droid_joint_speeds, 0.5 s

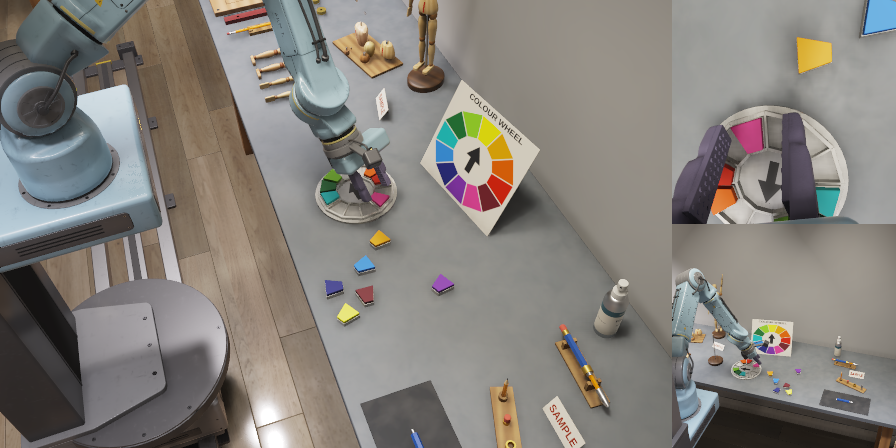R joints -18 59 -36 120 -24 -10 -87, 529 -157 720, 23 -44 -87, -89 -46 -1, 39. Torso joints 468. Camera 271 -939 1576, 16 64 -75, 95 -32 -7

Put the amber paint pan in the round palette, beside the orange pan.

[0.27, 0.12, 0.04, -0.07, 0.15, -0.07, -0.09, 0.46, -0.002]
